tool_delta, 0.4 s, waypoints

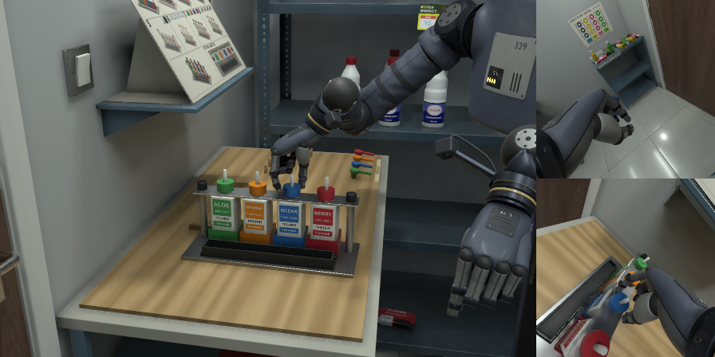R 42 451 1153, 0 100 0, -100 0 7, 18, tips -3 23 125, 34 66 126, 7 45 69, -10 41 63, -21 41 56. L 235 408 624, -25 97 -3, 43 14 89, 0, tips 15 -37 124, 17 -57 126, 6 -44 74, -10 -40 66, -21 -39 60. Base. Camera 610, 0 35 94, 100 1 0

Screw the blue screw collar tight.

R500500500500500500482t513515500i492484496m500500500r500500500l500500500 L500500500500500500501t500500500i500500500m500500500l501500500 B500500500
